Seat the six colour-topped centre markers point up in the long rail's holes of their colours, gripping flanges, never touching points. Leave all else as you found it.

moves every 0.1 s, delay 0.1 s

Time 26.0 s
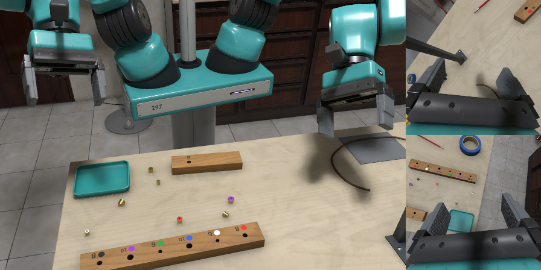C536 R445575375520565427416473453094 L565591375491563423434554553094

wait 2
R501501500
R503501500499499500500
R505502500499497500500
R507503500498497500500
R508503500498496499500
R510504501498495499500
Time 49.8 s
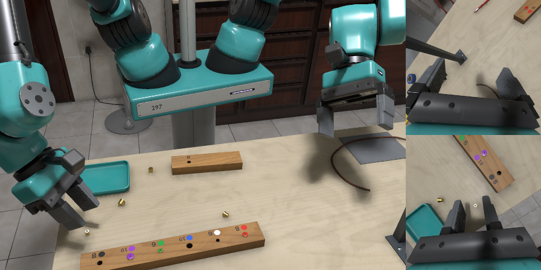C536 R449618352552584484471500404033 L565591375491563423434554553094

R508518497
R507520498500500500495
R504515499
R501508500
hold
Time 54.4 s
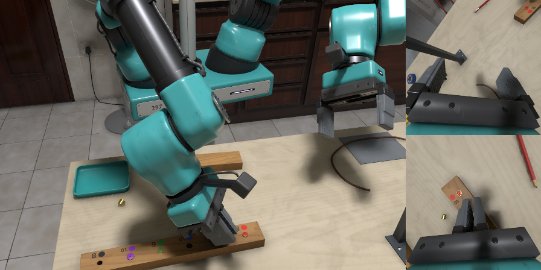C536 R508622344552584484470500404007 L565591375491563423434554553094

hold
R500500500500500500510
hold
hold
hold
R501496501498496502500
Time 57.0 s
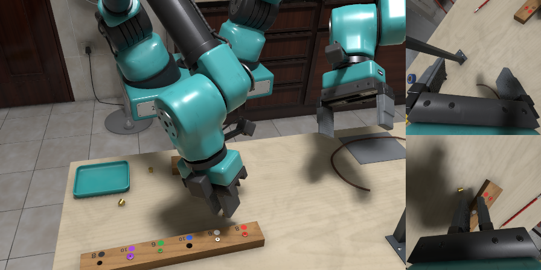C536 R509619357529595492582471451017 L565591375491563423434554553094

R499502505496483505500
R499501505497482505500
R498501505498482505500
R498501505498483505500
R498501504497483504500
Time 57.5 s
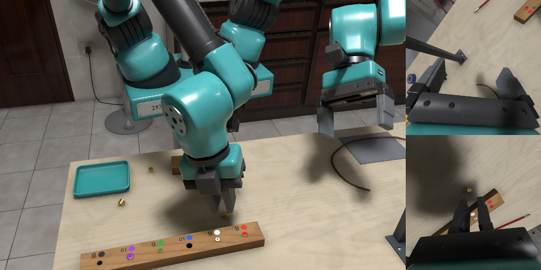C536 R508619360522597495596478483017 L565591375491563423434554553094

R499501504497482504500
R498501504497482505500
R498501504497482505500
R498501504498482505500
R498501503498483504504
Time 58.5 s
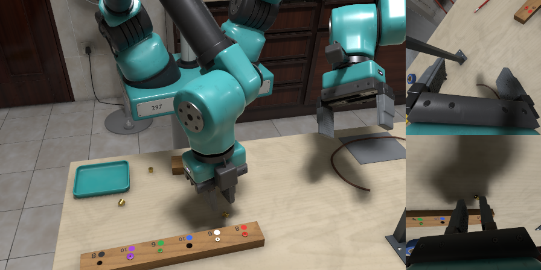C536 R506621363509600499588493547027 L565591375491563423434554553094

R499501503500482504503
R499502503500482504500
R499502502500482504504
R499501502500482504500
R499501502500486503500
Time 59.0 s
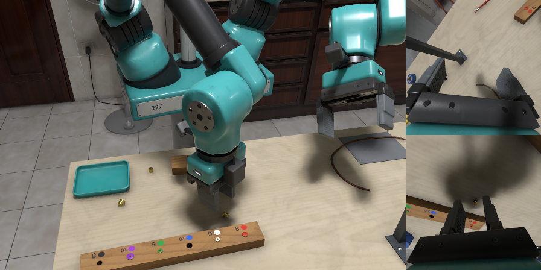C536 R505621365501600500564499577034 L565591375491563423434554553094

R499501501500493501500
R500500500
hold
hold
R500510500500500500495
R499519500
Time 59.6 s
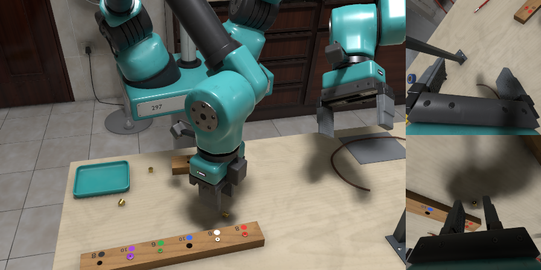C536 R505622365500600500559500581034 L565591375491563423434554553094

R499520500
R500514500500500500497
R501508500
hold
hold
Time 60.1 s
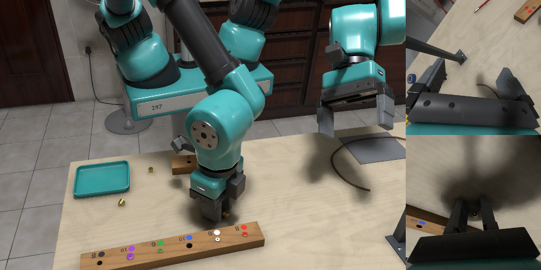C536 R505630365500600500559500581026 L565591375491563423434554553094

R500500500500500500495
hold
R500500500500500500496
hold
hold
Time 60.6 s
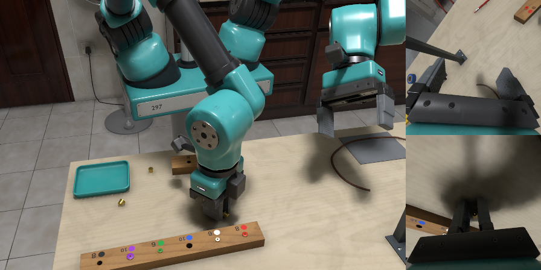C536 R505630365500600500559500581017 L565591375491563423434554553094

hold
R500500500500500500495
hold
R500500500500500500496
hold
R500500500500500500497
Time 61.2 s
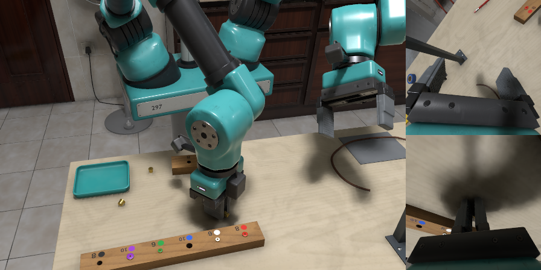C536 R505630365500600500559500581009 L565591375491563423434554553094

hold
R500495500501504498500
R501486501503510495500
R501481502505514494500
R501482503507515493500
R500486503507515493500
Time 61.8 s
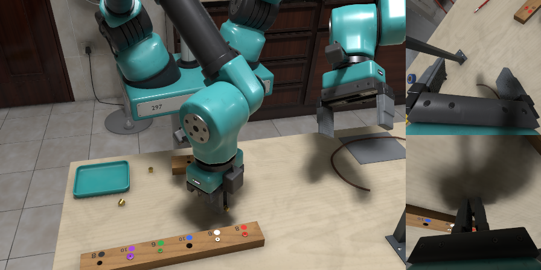C536 R505625366506600504569493572009 L565591375491563423434554553094

R498489505507515493500
R497492506508515494500
R495495507509515494500
R496497507509515494500
R497497505509515495500
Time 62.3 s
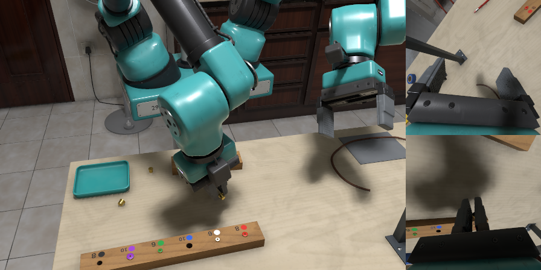C536 R504619368521597514584475547009 L565591375491563423434554553094

R498498504510514496500
R499498504511513496500
R499498504511514495500
R498497504511514495500
R498497503511514496500
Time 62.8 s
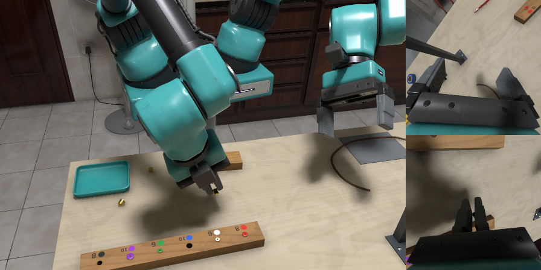C536 R503618371535591524590461517009 L565591375491563423434554553094

R499498503511514496500
R499498503511513496500
R498498503512512497500
R498498503513512497500
R498498502514511497500
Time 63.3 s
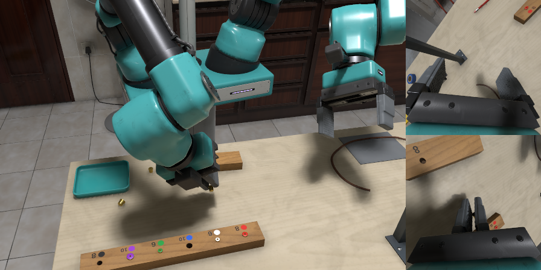C536 R502616373550581532587454481009 L565591375491563423434554553094

R498498502514511498500
R498499502514512498500
R498499502514511498500
R498499502514511498500
R497499502514511498500
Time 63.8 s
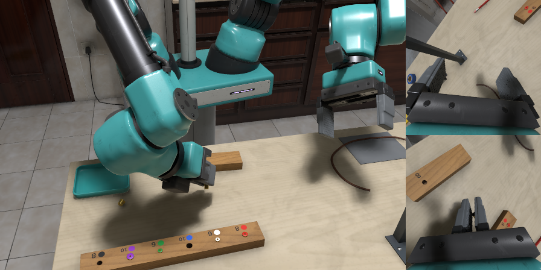C536 R501616374561568540578460451009 L565591375491563423434554553094

R496500503515510498500
R495502503516509498500
R495503503516509498500
R496505503516509499500
R497507502516508500500
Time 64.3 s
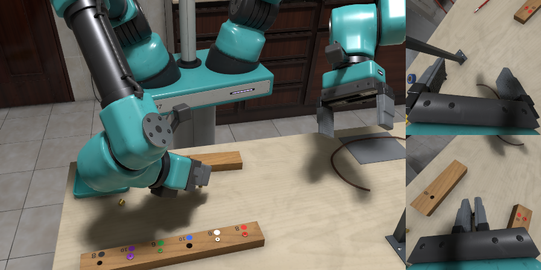C536 R499616376570555545566473430009 L565591375491563423434554553094

R498510501516507499500
R498513499516507499500
R500514498514506500500
R500513498511504500500
R500509499506502499500
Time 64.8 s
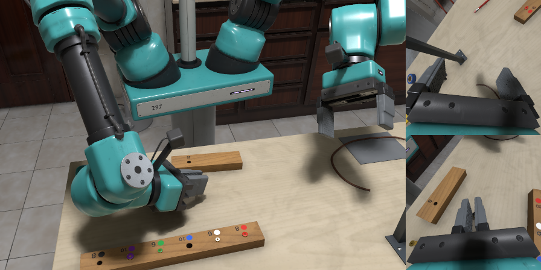C536 R498623376577540549555497416009 L565591375491563423434554553094

R500504500
R500501500500501500500
hold
hold
R500500500500500500514
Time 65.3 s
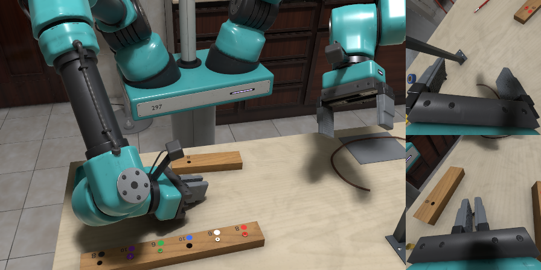C536 R498624376579537549553500415009 L565591375491563423434554553094

hold
hold
hold
R500501500498500504500
R501501501494500510500
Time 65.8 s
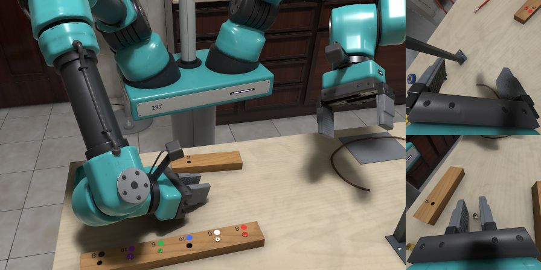C536 R498624376579537549553500415023 L565591375491563423434554553094

R501500501490500515500
R501501501489500516500
R501502500490500516500
R501502500490500516500
R501502501490500516500
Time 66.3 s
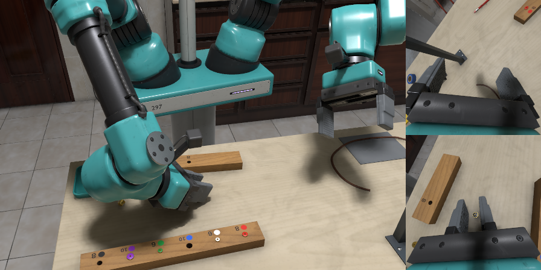C536 R499625376564565540553500415023 L565591375491563423434554553094

R501501500489500516500
R501501500491500513500
hold
hold
hold
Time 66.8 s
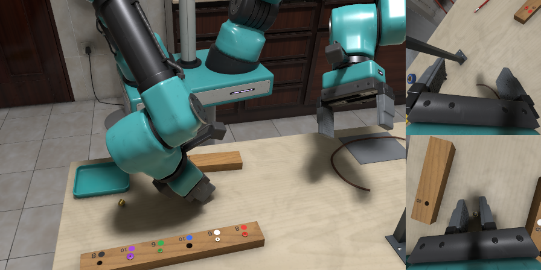C536 R499626376549582530553499415023 L565591375491563423434554553094

R500500500500500500494
hold
hold
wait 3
R500500500500500500495
hold
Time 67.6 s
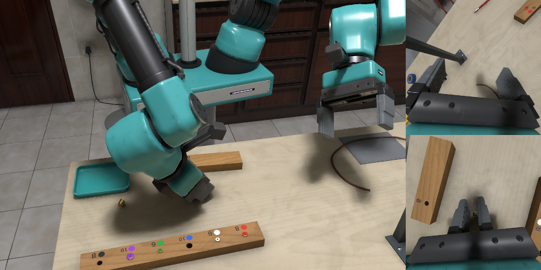C536 R499626376549582530553499415015 L565591375491563423434554553094

hold
R500500500500500500497
hold
R500500500500500500497
hold
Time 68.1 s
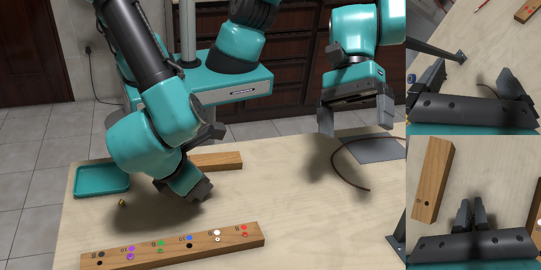C536 R499626376549582530553499415009 L565591375491563423434554553094

hold
R500493500
R500481500
R494476495500502501500
R483482485500507501500
R473490476501512500500
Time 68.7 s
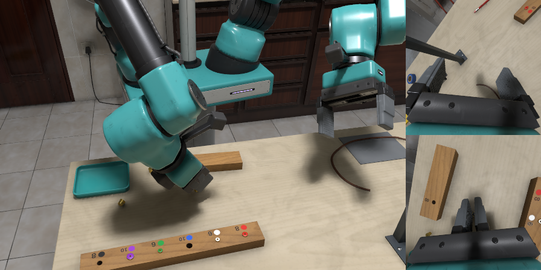C536 R498619375549582530552500415009 L565591375491563423434554553094

R467496471500515499500
R463499468500516500500
R462501468500517500500
R463501468500517500500
R463501468500517500500
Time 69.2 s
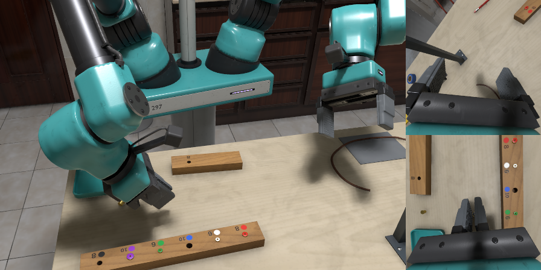C536 R480617360555582516527500404009 L565591375491563423434554553094

R463501467500517500500
R463500468500516500500
R462500468499516500500
R462500468499516500500
R471500475500513500500
